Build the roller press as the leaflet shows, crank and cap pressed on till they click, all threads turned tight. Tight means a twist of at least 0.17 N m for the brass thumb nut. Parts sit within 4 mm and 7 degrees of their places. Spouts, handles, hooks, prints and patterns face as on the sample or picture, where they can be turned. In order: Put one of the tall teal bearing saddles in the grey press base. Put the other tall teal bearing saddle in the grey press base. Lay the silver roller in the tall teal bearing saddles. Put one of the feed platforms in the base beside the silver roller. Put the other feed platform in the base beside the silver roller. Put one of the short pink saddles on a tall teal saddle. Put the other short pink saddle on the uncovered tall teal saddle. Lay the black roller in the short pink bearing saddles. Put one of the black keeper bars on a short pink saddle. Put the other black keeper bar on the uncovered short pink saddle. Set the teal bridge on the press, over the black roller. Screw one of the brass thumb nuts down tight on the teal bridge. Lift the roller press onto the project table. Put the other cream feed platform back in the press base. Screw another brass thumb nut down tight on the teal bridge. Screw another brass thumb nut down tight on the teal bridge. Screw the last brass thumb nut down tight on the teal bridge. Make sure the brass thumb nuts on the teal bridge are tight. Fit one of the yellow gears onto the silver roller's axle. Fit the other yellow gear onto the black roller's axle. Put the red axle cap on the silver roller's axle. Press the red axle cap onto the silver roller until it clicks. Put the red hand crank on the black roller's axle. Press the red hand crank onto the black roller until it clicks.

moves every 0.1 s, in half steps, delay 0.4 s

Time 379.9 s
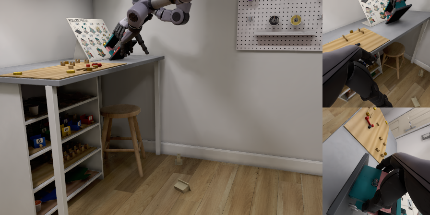C514 R438510769469591527443504418065t516500625i524586625m505574625r487576621l462596606e526480732 L470524639529591530576497435096t515512623i526395624m505394625r484394622l460398603e540451571

hold
hold
hold
hold
hold
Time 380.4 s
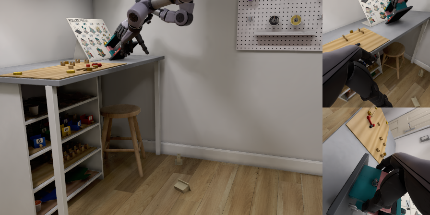C514 R440511768464589529443504418065t517500625i524586625m505574625r487576621l462596606e531481729 L470524639529591530576497435096t515512623i526395624m505394625r484394622l460398603e540451571

R498492499498500499500
R500492496
R498492495
Rt499543496m500490497l500498501
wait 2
R503492499499498502500
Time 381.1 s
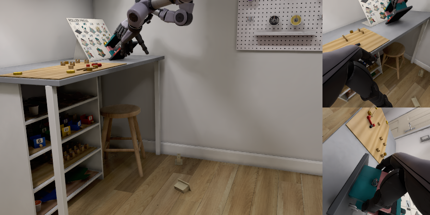C514 R440511767465589529443504418065t517500625i524586625m505574625r487576621l462596606e531481728 L470524639529591530576497435096t515512623i526395624m505394625r484394622l460398603e540451571

R505492498500498504500
R509494495502500505500
R512494493503500508500
R515498492505500512500
R518502491506500514500
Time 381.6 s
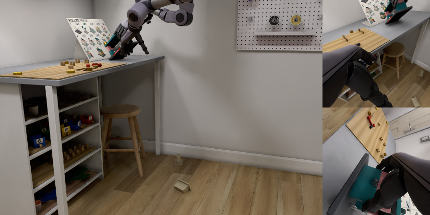C514 R440512767464588529443504418065t517500625i524586625m505574625r487576621l462595607e531481728 L470524639529591530576497435096t515512623i526395624m505394625r484394622l460398603e540451571

R518502491506500514500
R517502493506500514500
R515502492505500516500
R516504490505500516500
R516504490506500514500
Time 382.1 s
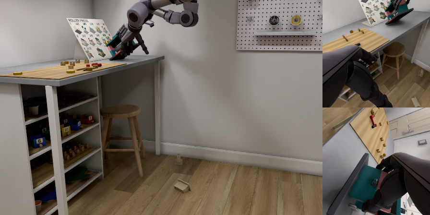C514 R444514765456583534443503418065t516500625i524586625m505574625r487576621l462595607e538483724 L470524639529591530576497435096t515512623i526395624m505394625r484394622l460398603e540451571

R516504490506500514500t501543496m500489497l500498501
R516504490506500514500
R517506493506500514500
R515506492505500516500
R514508494506500514500
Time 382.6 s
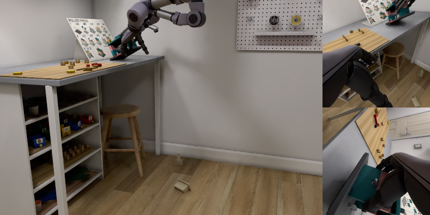C514 R447517763446574540443502418065t516500625i524586625m505574625r487576621l462595607e549483719 L470524639529591530576497435096t515512623i526395624m505394625r484394622l460398603e540451571

R514508494505500513500
R514510494505500513500t498543496l500498501
R514510494506500514500
R512510493506498514500
R510508494505498512500
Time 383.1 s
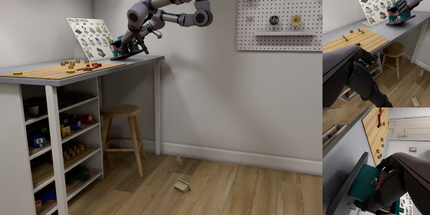C514 R451520761437564545442501418064t518500625i524586625m505574625r487576621l462595607e558482715 L470524639529591530576497435096t515512623i526395624m505394625r484394622l460398603e540451571

R509508495504500511500t496543496
R508508497504500511500
R508508497505498509500
R506506496505498509500
R505506498503500508500
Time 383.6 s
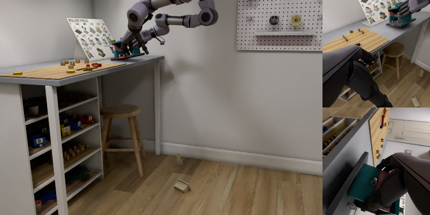C514 R454524759430552548443499418064t518500625i524585625m505573625r487576621l462594607e565481713 L470524639529591530576497435096t515512623i526395624m505394625r484394622l460398603e540451571

R505506498504500506500
R505504498504498506500t495543496
R504504497503498504500
R504504500503500504500
R503500499
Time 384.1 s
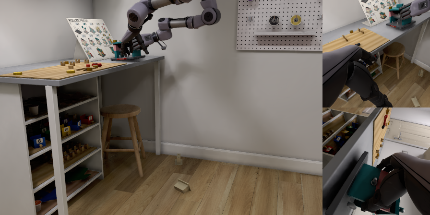C514 R456528758426544551442497418064t518500625i524585625m505573624r487576621l462594607e569480714 L470524639529591530576497435096t515512623i526395624m505394625r484394622l460398603e540451571

R503500499502498501500t494543496
R503500499502498501500
R503502499504498502500
hold
R502498501502500501500t492543496i499478498
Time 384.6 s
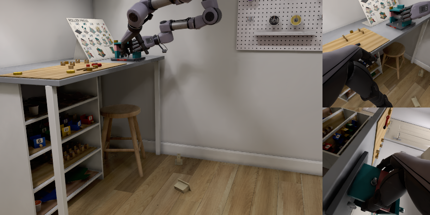C514 R457530758424539552443497418064t518500625i524585625m505573624r487576621l462594607e571480715 L470524639529591530576497435096t515512623i526395624m505394625r484394622l460398603e540451571

hold
hold
R500496500
hold
hold
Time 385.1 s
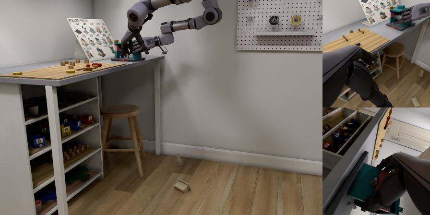C514 R457531758423536553443496418063t518500625i524585625m505573624r487576621l462594607e572479716 L470524639529591530576497435096t515512623i526395624m505394625r484394622l460398603e540451571

hold
R497496501
R496496503
R493496505
R490496506t492543496i499479498m500490498l500499500
R487498509
R485498508
R484498510
R484498510
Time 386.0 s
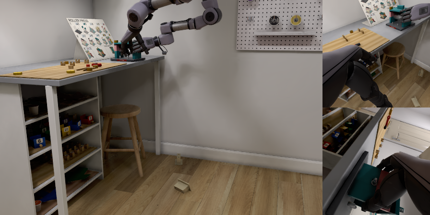C514 R456531758423536552443496418063t517500625i524585625m505573624r487576621l462594607e571480717 L471524639529591530576497435096t515512623i526395624m505394625r484394622l460398603e540451571

R484498510
R482498509
R484498510t491543496i499479498m500491498r501495500l500498501
R483498512
R486498511
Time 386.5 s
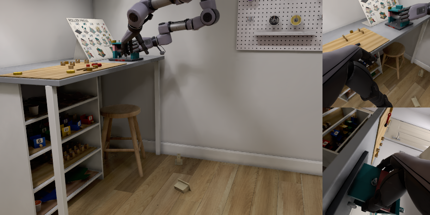C514 R453531760422535552443496418063t517500625i524584625m505573624r487576621l462595607e568480718 L471524639529591530576497435096t515512623i526395624m505394625r484394622l460398603e540451571

R487498509
R490498506i499479498l500499500
R493498505
R496498504
R498500504
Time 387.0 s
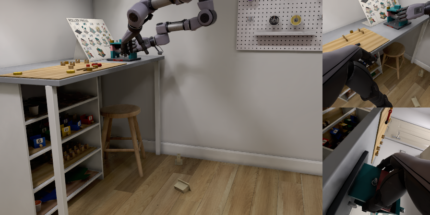C514 R450531762422535552443496418063t516500625i524584625m505573624r487577621l462595607e565481719 L470524639529591530576497435096t515512623i526395624m505394625r484394622l460398603e540451571

hold
hold
R500494500501500498500
hold
Rt493543496i499480498r501494499l500497501
hold
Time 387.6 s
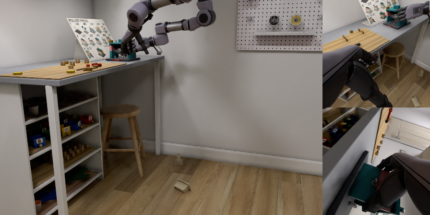C514 R448531762422535552443496418063t516500625i524584625m505573624r487577621l462595607e563482720 L470524639529591530576497435096t515512623i526395624m505394625r484394622l460398603e540451571

R498500504501500498500t495526500i500488499m500495499r501496500l500499501
R500504504t499504501i500498500m500499500r500500501l500501500
R500504504502500496500t500499500i500501500m500501500r500501500
hold
Rt499501500m500501500r500501500l500501499
Rt499501500i500501500l500502499
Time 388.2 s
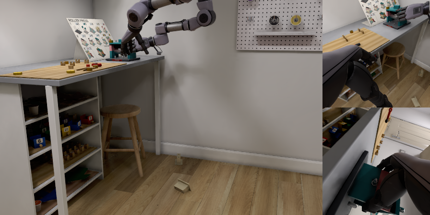C514 R448531762422535552443495418063t516500625i524584625m505573625r487576621l462595607e563482720 L470524639529591530576497435096t515512623i526395624m505394625r484394622l460398603e540451571

Rt499498500i500504500m500504500r500505500l499504498
R502504501501500498500t498493499i501511500m500511500r499510500l499507497
Rt498491498i501512500m500517500r499516500l498508496
Rt499494499i501512500m500520501r499516500
Rt500498499m500520500r499514500l500501500
